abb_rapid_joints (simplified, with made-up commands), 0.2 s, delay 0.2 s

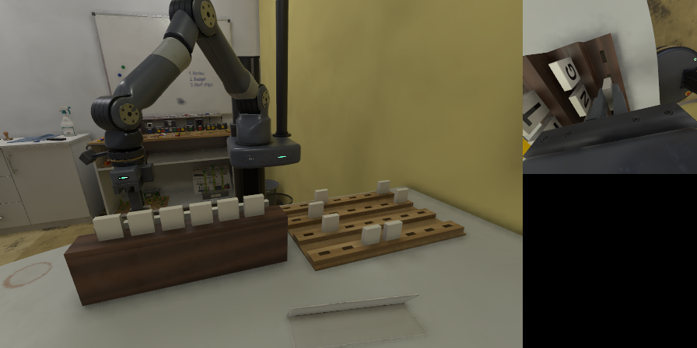R joints 38 59 67 0 55 -133, 492 -340 107, -1 0 -100, -100 -9 1, 12. Torso joints 534. Base. Camera 1018 -149 359, -93 17 -32, 19 98 -3
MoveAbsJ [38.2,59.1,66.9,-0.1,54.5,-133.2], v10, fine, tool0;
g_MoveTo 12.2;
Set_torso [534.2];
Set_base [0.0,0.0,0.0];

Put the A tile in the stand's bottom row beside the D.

MoveAbsJ [38.2,63.0,66.7,-0.1,50.7,-133.2], v80, fine, tool0;
g_MoveTo 0.2;
